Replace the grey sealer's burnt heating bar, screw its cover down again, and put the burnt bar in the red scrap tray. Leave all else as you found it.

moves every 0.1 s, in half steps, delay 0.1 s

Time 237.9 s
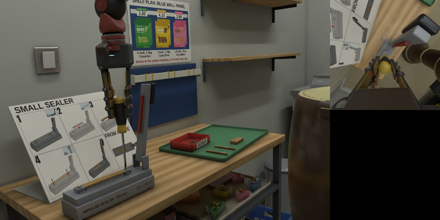C510 R466533462500600500597500474031e540397427

R508500499502604500500
R508500497502606500500
R508500497502606500500
R506500495502604500500
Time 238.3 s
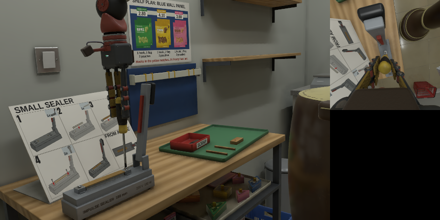C510 R467533462500600500551500414031e540396427

R506500495502604500500
R506500495500598500500
R506500497500562500500
R504500498500524500500
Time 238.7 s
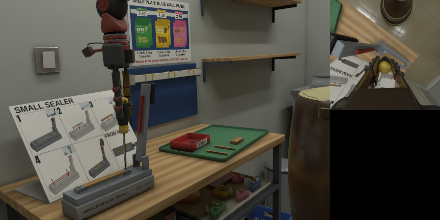C510 R467533461500600500482500402031e541396427

hold
hold
R506496497
R504492498500490502500
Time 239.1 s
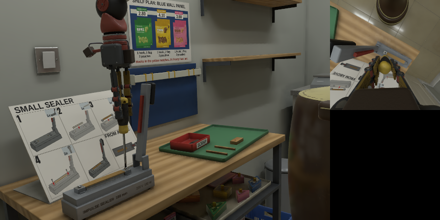C510 R467533461501600500477500403031e540396427

R504492500500452502500
R502492502498412500500
R500494502498392500500
R500496502498388500500
